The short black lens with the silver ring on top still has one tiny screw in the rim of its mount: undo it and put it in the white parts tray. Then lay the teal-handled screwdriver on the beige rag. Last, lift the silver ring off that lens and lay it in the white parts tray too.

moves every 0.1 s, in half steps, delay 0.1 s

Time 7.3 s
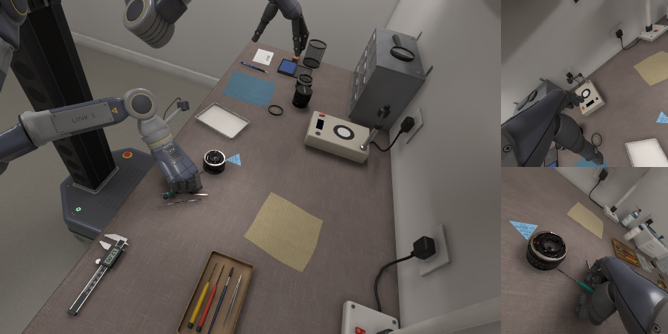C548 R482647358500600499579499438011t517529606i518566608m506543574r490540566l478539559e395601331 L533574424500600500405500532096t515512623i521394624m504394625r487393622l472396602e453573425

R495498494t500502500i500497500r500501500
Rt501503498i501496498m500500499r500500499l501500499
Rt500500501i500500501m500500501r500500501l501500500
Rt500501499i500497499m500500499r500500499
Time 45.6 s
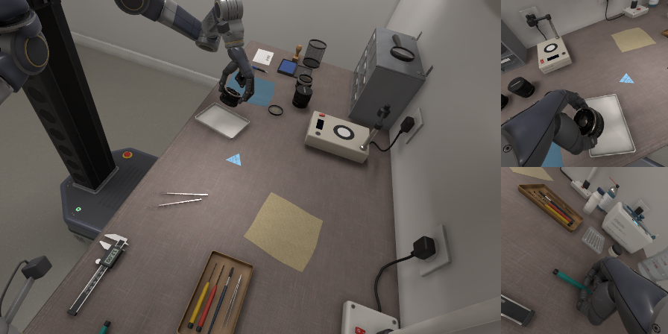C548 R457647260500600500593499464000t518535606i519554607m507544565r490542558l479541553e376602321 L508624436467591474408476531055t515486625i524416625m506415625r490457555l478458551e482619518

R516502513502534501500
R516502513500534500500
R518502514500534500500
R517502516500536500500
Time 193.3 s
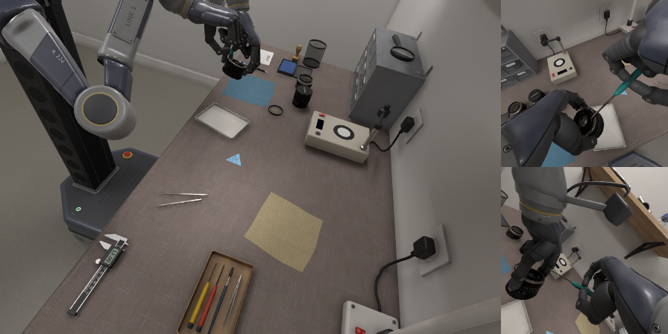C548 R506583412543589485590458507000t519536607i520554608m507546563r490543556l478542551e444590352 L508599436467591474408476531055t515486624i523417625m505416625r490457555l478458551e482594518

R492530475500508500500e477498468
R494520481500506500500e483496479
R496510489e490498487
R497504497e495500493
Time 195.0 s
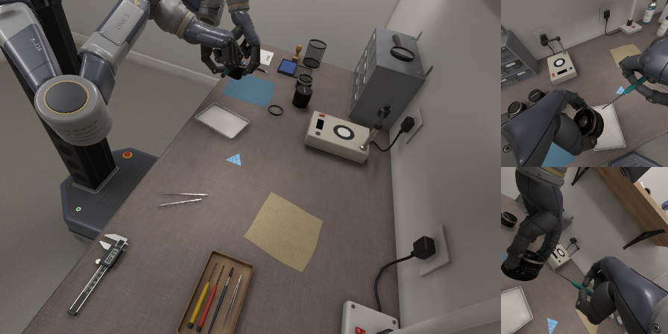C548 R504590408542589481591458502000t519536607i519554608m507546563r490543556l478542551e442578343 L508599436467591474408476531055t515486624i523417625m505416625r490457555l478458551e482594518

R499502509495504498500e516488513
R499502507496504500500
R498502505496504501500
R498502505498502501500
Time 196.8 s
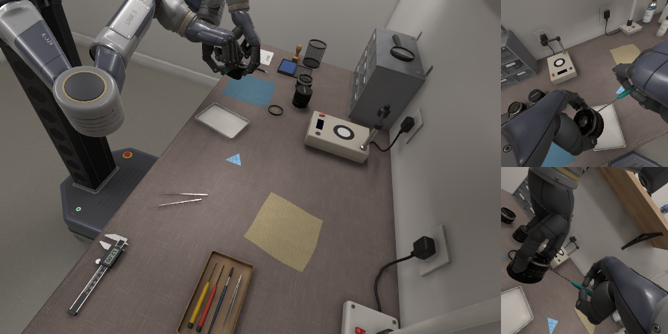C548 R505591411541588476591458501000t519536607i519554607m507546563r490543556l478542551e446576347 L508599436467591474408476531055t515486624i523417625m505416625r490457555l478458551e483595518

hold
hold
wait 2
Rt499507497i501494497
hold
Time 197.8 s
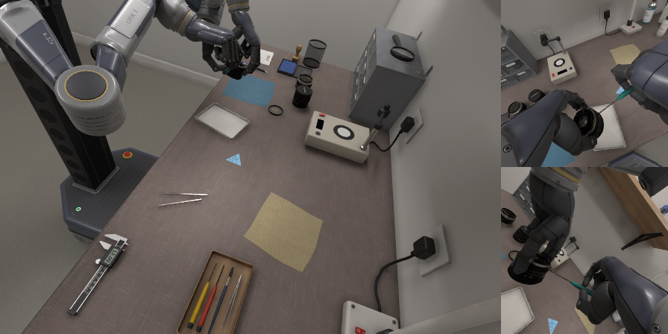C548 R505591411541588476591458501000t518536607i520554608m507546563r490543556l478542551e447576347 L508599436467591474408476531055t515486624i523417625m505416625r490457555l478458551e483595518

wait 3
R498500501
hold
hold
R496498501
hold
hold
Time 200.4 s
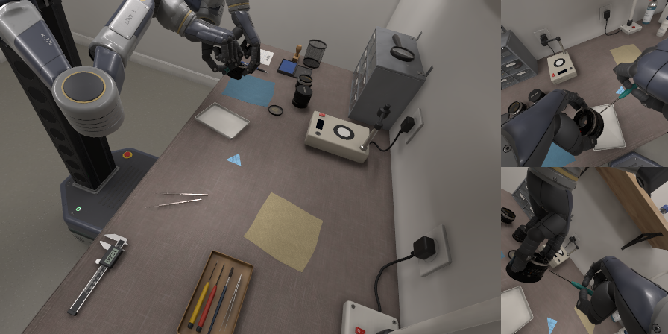C548 R504590407541588476591458501000t518536607i520554608m507546563r490543556l478542551e442577343 L508599437467591474408476531055t515486624i523417625m505416625r490457555l478458551e483595518

R478532444513502512500e436528452
R481550454517502515500e433540462 L499496498498496501500
R483562464520502518500e435544472 L502494499496494501500
R483566468518504519500 L502494499494494500500
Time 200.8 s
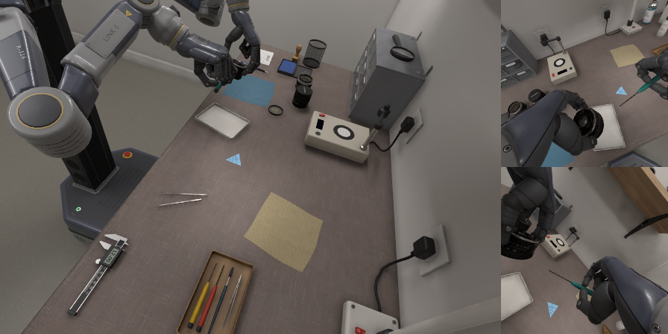C548 R500598396532594486594467495000t518536607i520554608m507546563r490543556l478542551e428585334 L508599436467590472408475530055t515486624i523417625m505416625r490457555l478458551e482595518

R484564470517504517500 L502494499494492500500
R484564470519502516500 L502494499494492500500
R482566471520502518500e438534490 L502494499494492502500
R483566468520504518500e441528493 L500494500494492502500
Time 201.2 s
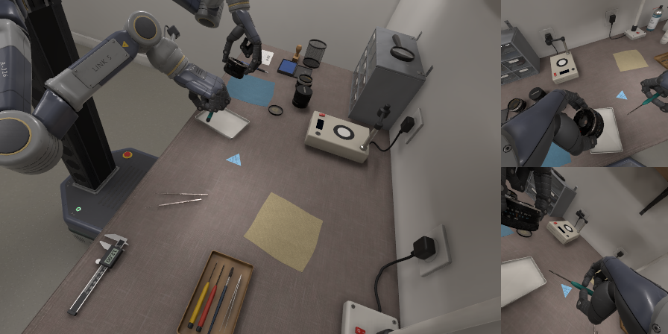C548 R496613390519598500598481489000t518536607i520554608m507546563r490543556l478542551e415594332 L509598436468589466406476526055t515486624i523417625m505416625r490457555l478458551e481596518

R484566470517504517500e445528498 L500494500494492502500
R484568472517502517500e449528503 L503494501494492500500
R486570475517502515500t501506497i501493495e455526505 L503494501494492500500
R491568482510502509500e465524510 L502494499494492502500
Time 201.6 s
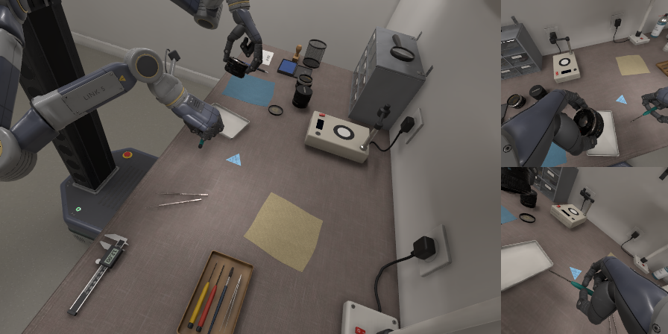C548 R492629384506599513599496486000t518536607i520554608m507546563r490543556l478542551e403600332 L510597435469587461405476521055t515486624i523417625m505416625r490457555l478458551e480598518

R494562491504502505500e475522512 L501494497494494502500
R497548497 L500496500t504459487m501521495
R497536499500500500500
R498528501
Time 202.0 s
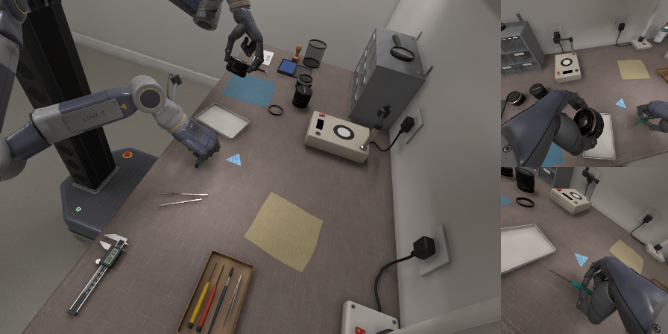C548 R491641382503599517599500484000t518536607i520554608m507546563r490543556l478542551e398604335 L511597435470585457405475519055t515486624i524417625m506416625r490457555l478458551e480598518

R498522501
R498516501
R498510501
R498504501
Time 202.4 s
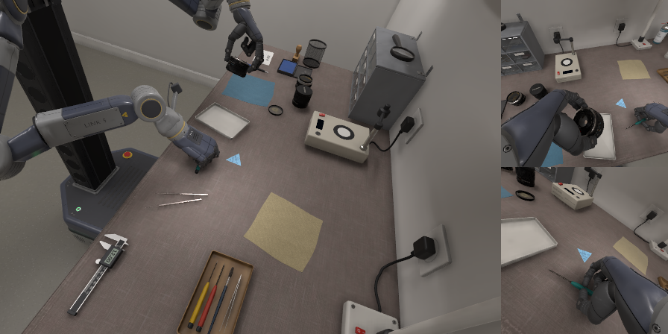C548 R491646382503599517599500485000t518536607i520554608m507546563r490543556l478542551e397606336 L511597435470585457405475519055t515486624i524417625m506416625r490457555l478458551e480598518

hold
hold
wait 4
L497498499
hold
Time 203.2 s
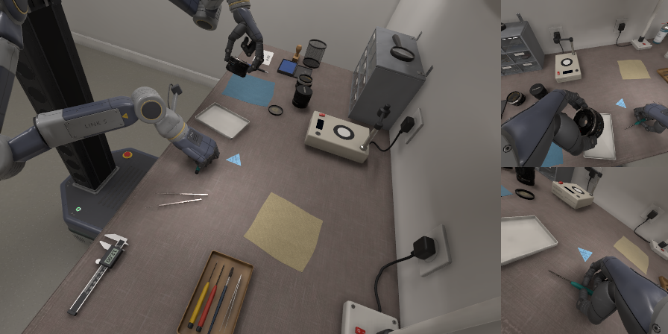C548 R491647382503599517599500485000t518536607i520554608m507546563r490543556l478542551e397606336 L511597435470585457405475519055t515486624i524417625m506416625r490457555l478458551e480598518

hold
hold
R498502501
hold
R497502499
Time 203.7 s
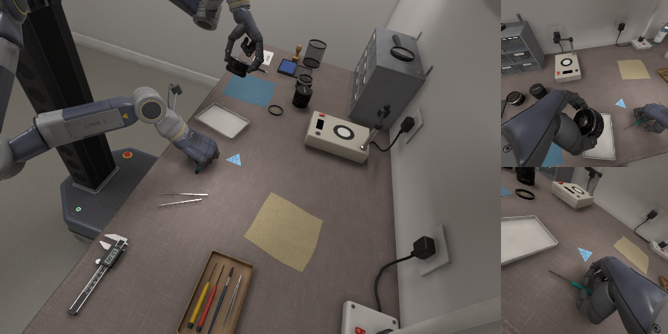C548 R491647382503599517599500485000t518536607i520554608m507546563r490543556l478542551e397606336 L511597435470585457405475519055t515486624i524417625m506416625r490457555l478458551e480598518

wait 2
Rt501503499i500496498
Rt500500501i500499500 Lt505458487
Rt500498500i500502500
Rt500497500i500503500
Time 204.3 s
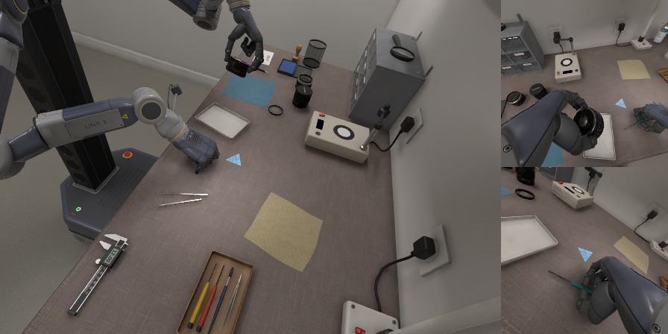C548 R491647382503599517599500485000t518535607i520555608m507546563r490543556l478542551e397606336 L511597435470585457405475519055t516486624i524417625m506416625r490457555l478458551e480598518

R498502501t500495501i500504500
Rt499492501i499509500m500499503r500499502l500500501
Rt499492501m500499505r500497503l500500503
Rt499493501i498505500m500500506r500498506l500499503
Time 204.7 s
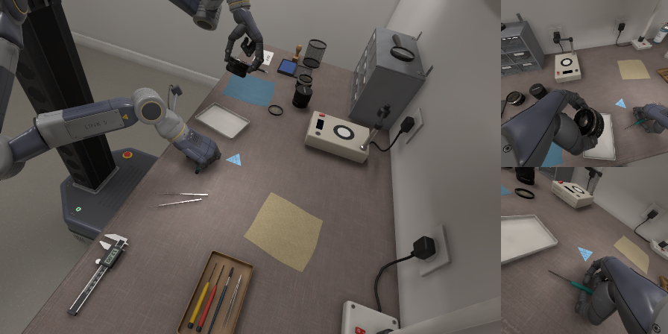C548 R491647382503599517599500484010t518528607i519563608m507545566r490541558l478541552e397606336 L511597435470585457405475519055t516486624i524417625m506416625r490457555l478458551e480598518

Rt499496500m499500506r500499504l501498505
Rt499497499m499499505r500500503l501499503
R498496501m500499504r500500502l500500503
R498488501t500500499r500500502l500500502
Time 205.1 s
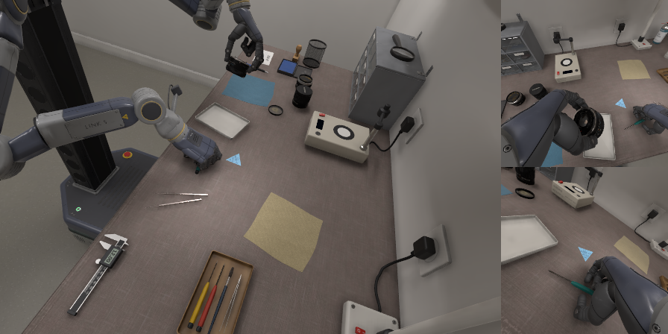C548 R491647382503599517599500485015t517524606i518565608m506544573r490540563l478540557e397606336 L511597435470585457405475519055t516486624i524417625m506416625r490457555l478458551e480598518

R498478501496500500500t501504500r500500502
R499470503486500501500t501505500m500500501r500500502
R497464499480500504500r500500502l501500501e542472486
R496462491478498504500
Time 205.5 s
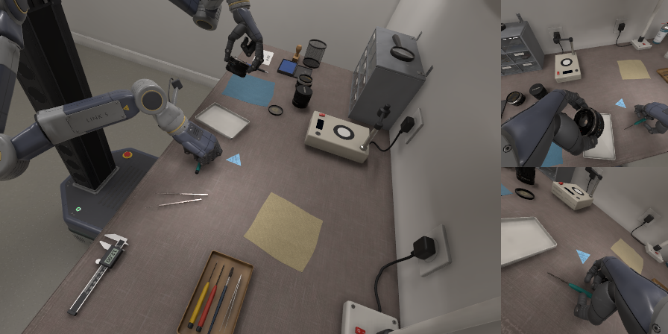C548 R491641382501600508599500485010t518529606i518565608m506544574r490540565l478540559e402603334 L511597435470585457405475519055t516486624i524417625m506416625r490457555l478458551e480598518

R495470487484498502500l500499501
R495484493492500501500
hold
hold
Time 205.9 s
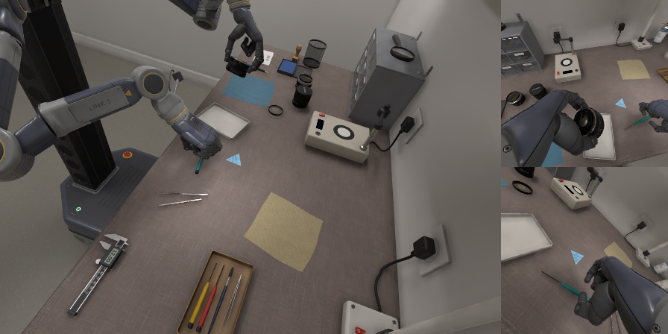C548 R491637380500600500599500485010t518529606i518565608m506544574r490540566l478539560e405600333 L511597435470585457405475519055t516486624i524417625m506416625r490457555l478458551e480598518

Rl501500500
Rt500499502i499501502m500500501
Rt500493509i499509511m499501511
Rt501481517i500524517m498514535
Rt499468515i503533512m499542546 Lt503459487
Rt500469507i506525504m501554534
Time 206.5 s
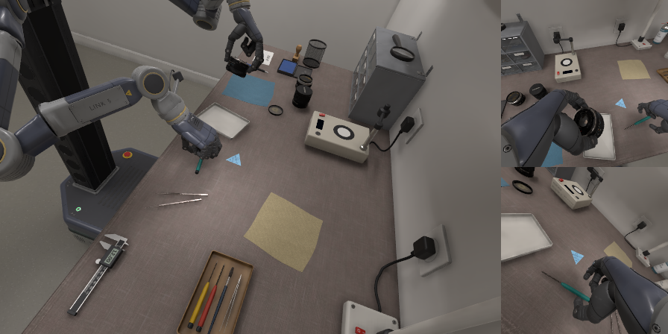C548 R491637380500600500599500485050t518509623i518590625m504559612r490540566l479539560e405600333 L511597435470585457405475519055t516486624i524417625m506416625r490457555l478458551e480598518

Rt498479500i506512500m502546514
Rt498490498i504506499m501525502
Ri502504499
hold
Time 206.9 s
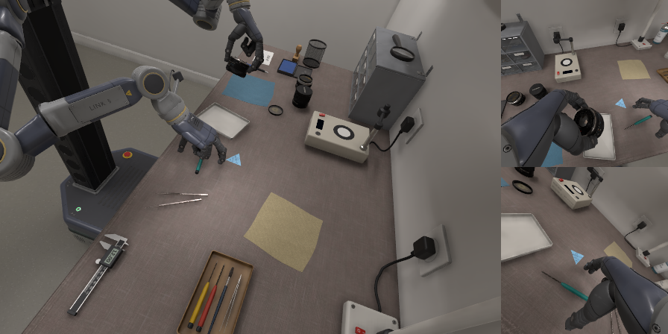C548 R491637380500600500599500485096t516488623i524605624m506606626r490540566l479539560e405600333 L511597435470585457405475519055t516486624i524417625m506416625r490457555l478458551e480598518

Rt499499500i500501500
hold
hold
hold
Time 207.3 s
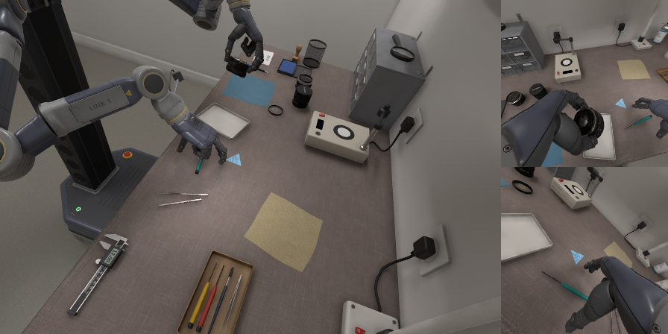C548 R491637380500600500599500485096t515487623i524606624m506606625r490540566l479539560e405600333 L511597435470585457405475519055t516486624i524417625m506416625r490457555l478458551e480598518

R497504503500498500500t500508502i500492501m500492500
R496510506500496500500t500512502i500488501m500488500
R497512503t500512501i500487500m500488500
R498508501t500511500i500489500m500488500
R498504501t500509500i500488500m500488500
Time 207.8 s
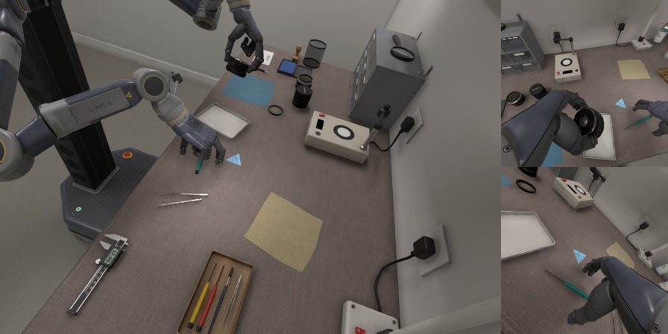C548 R490639380500600500599500487077t515500625i524591625m506593625r490540566l479539560e404601333 L511597435470585457405475519055t516486624i524417625m506416625r490457555l478458551e480598518

Rt500510500i500488500m500488500
Rt500510500i500488500m500488500
Rt500509500i500488500m500488500
Rt500509500i500488500m500488500
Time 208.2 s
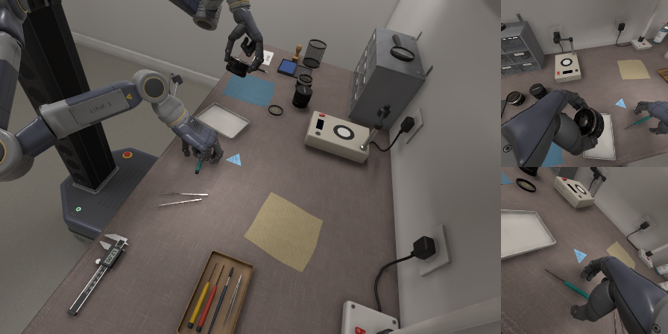C548 R490640380500600500599500487049t515513625i524576626m506577625r490540566l479539560e404601333 L511597435470585457405475519055t516486624i524417625m506416625r490457555l478458551e480598518

Rt500510500i500494500m500495500
Rt500510500i500496500m500495500
Rt500502499i500497499m500497499
Rt500506498i499495499m500494498r500500498l500500498 Lt502459487
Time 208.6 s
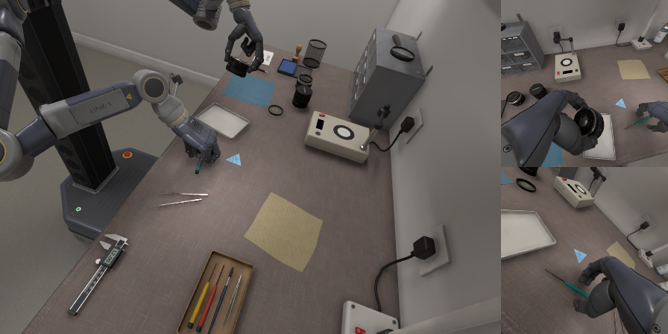C548 R490640380500600500599500487028t515524625i524567626m506568626r490540566l479539560e404601333 L511597435470585457405475519055t516486624i524417625m506416625r490457555l478458551e480598518

R498500501t500503500i500499500m500499500r499500500l500500499
R498506501t500502501i500500501m500499501r500500501l500500501
R498514501t500503501l500500501
R497514499t500503499i500498499m500498499r500501500
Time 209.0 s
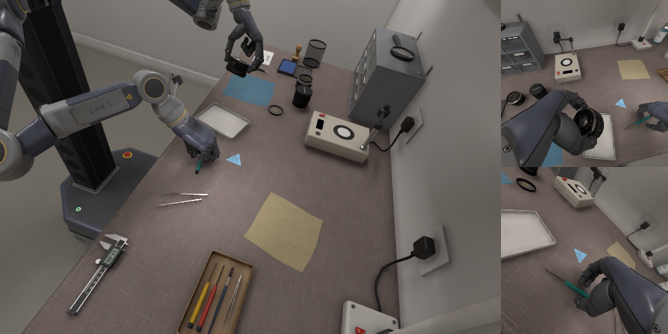C548 R490641380500600500599500487023t515527625i524565626m506565625r490540566l479539559e404602333 L511597435470585457405475519055t515486624i524417625m506416625r490457555l478458551e480598518

R497508499t500502500i500499500m500499500r499500500
R498506501r499500500
Ri500501500r500499500
Ri500501500r501500500 L498498501
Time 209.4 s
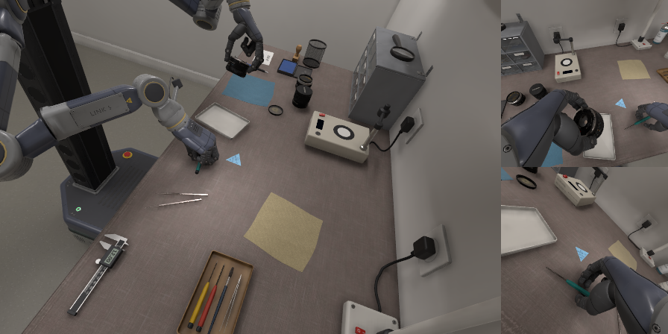C548 R490642380500600500599500487019t515530624i524564626m506564625r489540566l479539560e403602334 L510596435470585457405476519055t514486624i524417625m506416625r490457555l478458551e480598518

R498506501
Rt500499500
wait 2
R497506499500500494500
R496504500498500490500t500504500i500496500m500496500
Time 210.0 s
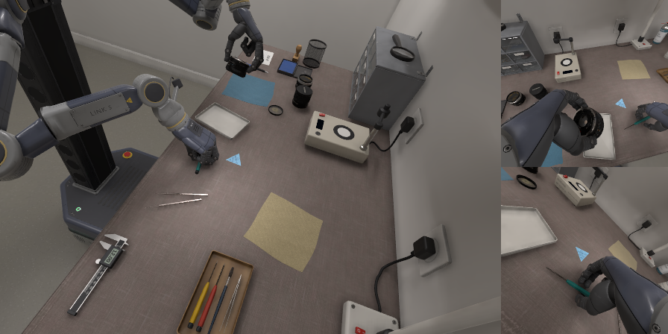C548 R490642380502600500599498487020t515529624i524564625m506564625r491540566l479539560e402603334 L511597435470585457405475519055t514486624i524417625m506416625r490457555l478458551e480598518

R496506501499500492500t500505500i500495500m500495500 Lt505459487
R498506501t500505500i500495500m500495500
Rt501506500i500495500m500495500
Rt501506500i500495500m500495500
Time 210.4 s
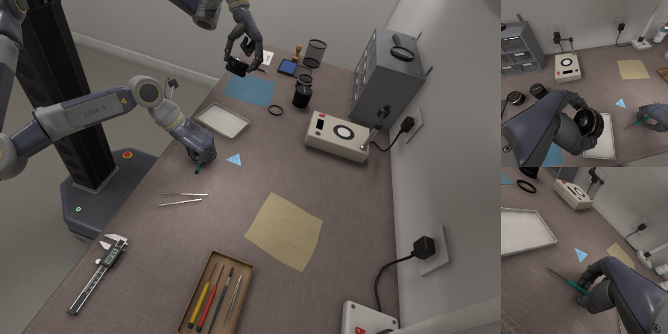C548 R490642381505600500599495487012t514531625i524558626m506558626r491540566l479539560e400604334 L510596435470585457405476519055t515486624i524417625m506416625r490457555l478458551e480598518

Rt501508500i500494500m500495500
Rt501509499i500494500m500495500
Rt501511499m500496500
Rt501508498i499498499m500499499
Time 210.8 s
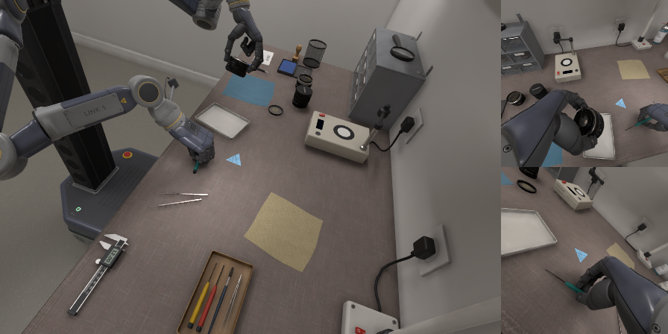C548 R490642381505600500599495487003t515534626i524553626m506553626r491540566l479539560e400603334 L510596435470585457405476519055t516486624i524417625m506416625r490457555l478458551e480598518

Rt501512496i499496498m500497498r499500498l500500499
Rr500500497l500500497
Rm500496498r500500497
Rt501510497r500500497l501501498
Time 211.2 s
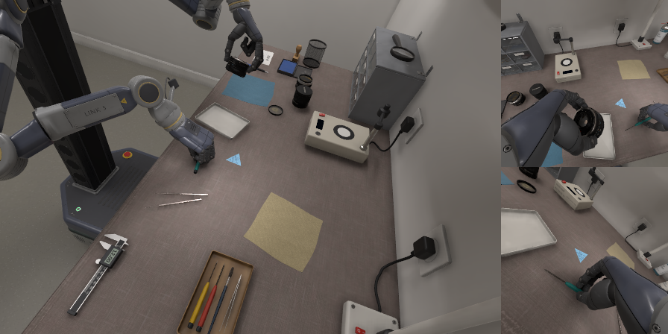C548 R490642381505600500599495487002t515536625i524552626m506553625r490540563l479539557e400604334 L510596435470585457405475519055t516486624i524417625m506416625r490457555l478458551e480598518

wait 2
R499504498r500501499l500500499
R499502498
R500498500
R498496501
R498494501
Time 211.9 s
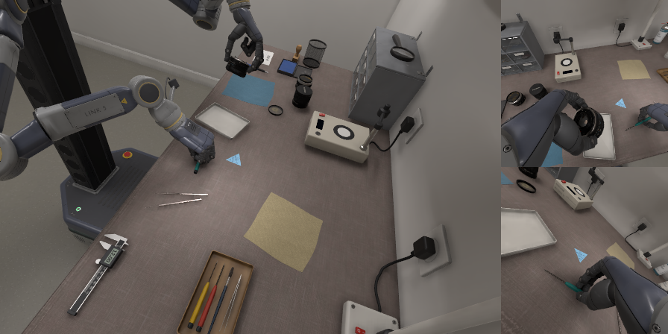C548 R490642380505600500599495487002t515536625i524552626m506553625r490541561l479540555e401604334 L511597435470585457405475519055t516486624i524417625m506416625r490457555l478458551e480598518

R497492499
R498490501
R498494501t501506498m500498499
R498496501t501506498
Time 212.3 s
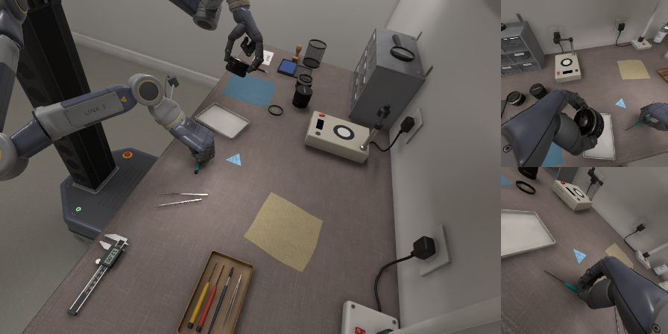C548 R490640380505600500599495487000t515541624i524550625m506551624r490541561l479540555e401603334 L511596435470585457405476519055t516486624i524417625m506416625r490457555l478458551e480598518

Rt501507498i499497499m500498499r500501499l500501499
R498498501t501508498m500497499r500501498l500501498
Rt501509497i499496498m499496498
Rt501510496i499495498r499501498l500500498
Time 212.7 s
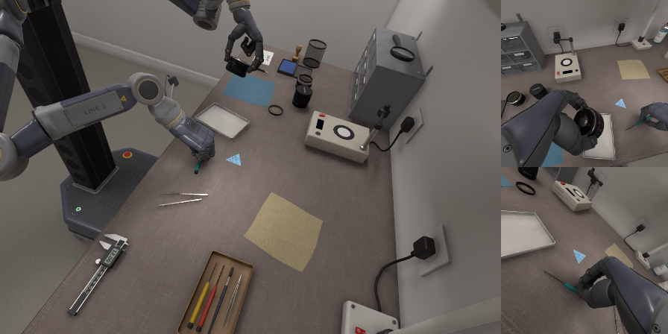C548 R490640380505600500599495487000t515543623i524551625m506551624r490542559l478541554e401603334 L511596435470585457405475519055t516486624i524417625m506416625r490457555l478458551e480598518

Rt501511496i498494498m499495498r499501498l500501498
R499498503t501508497i499495498m500496498r500501497l500501498
R501488508500500506500t501501500i499499500m501499500e526486494
R501478514502500510500r500499500l501500501
R500484511501500508500r500499502l501499502
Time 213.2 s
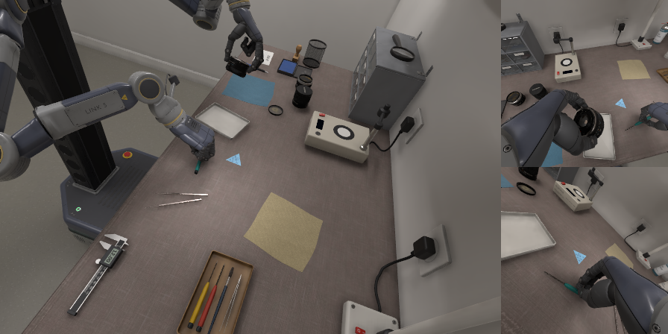C548 R490639381502600500599498487000t515542624i524551625m506551625r490543556l478542551e405601333 L510596434470585457405475519055t516486624i524417625m506416625r490457555l478458551e480598518

Rt500503499i500497499r500499503l501499502
R498498501l500499502
hold
Ri499498499r500500501
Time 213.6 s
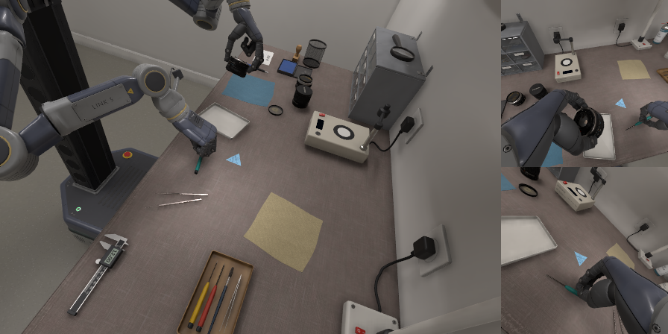C548 R490637382500600500599500487000t515542624i524550625m507551625r490542560l478540554e407600333 L511596435470585457405475519055t516486624i524417625m506416625r490457555l478458551e480598518

Rt500497501i501506502m499498498
Rt500482503i501523504m498489485r500499501
Rt498461502i497541502m499487467r500499503l501500502
Rt500460500i491543497m500495459r500498503l501499504
Rt501467497i492530495m501502471r500498503
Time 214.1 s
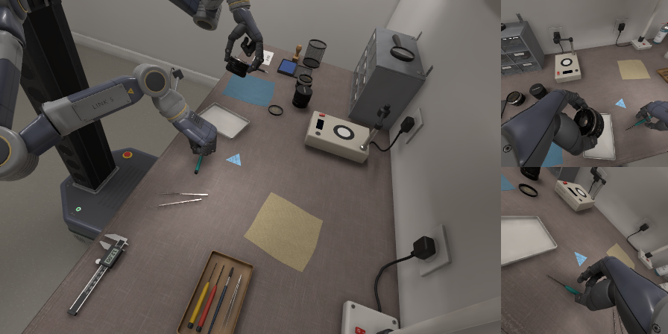C548 R491637382500600500599500487031t514515627i523583629m505538598r490541562l479540556e407600333 L511596435470585457405475519055t516486624i524417625m506416625r490457555l478458551e480598518

Rt501480496i494515495m501504487r500500502l500499503
Rr500500502
Rm500502497
Rm500502497r500501501
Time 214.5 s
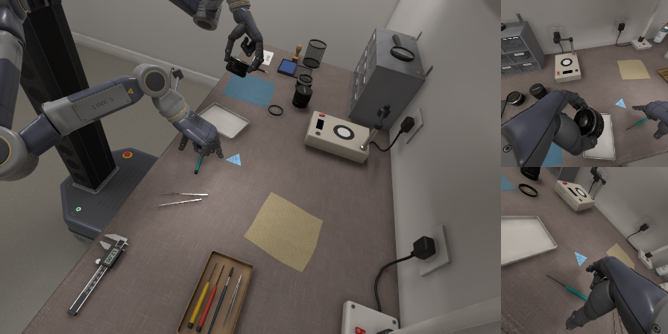C548 R491637382500600500599500487068t515488623i515601625m506542577r490539565l479539559e407600333 L511596435470585457405475519055t516486624i524417625m506416625r490457555l478458551e480598518

R497500499t500503501i500497500
R495508498499498498500t500511501i500489500
R491514495499496498500
R494508496t500511499i500494497
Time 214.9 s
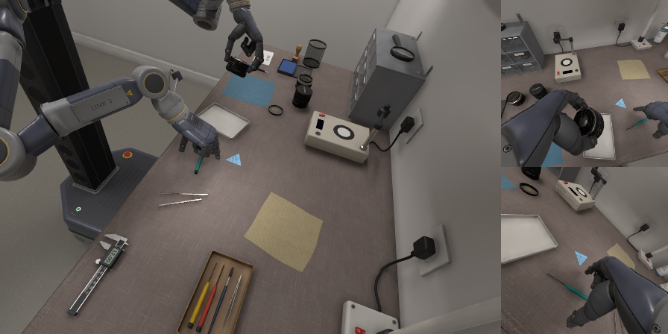C548 R490639382500600500599500488054t515498625i515590626m506544575r490540566l479539559e404601333 L511597435470585457405475519055t516486624i524417625m506416625r490457555l478458551e480598518

R497502499t500509495i500491486
Rt500511489i501489483
Rt501512484i501490486
Rt501511487i501490494
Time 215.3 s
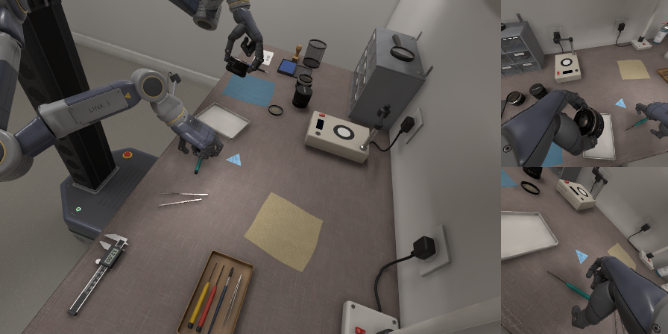C548 R490639381500600500599500489033t516512614i516578609m506544575r490540566l479539559e404601333 L511597435470585457405475519055t516486624i524417625m506416625r490457555l478458551e480598518

Rt501512493i501490499
Rt501510498i501495500
Rt501509499i501495500
Rt499499499i500498499m500500499
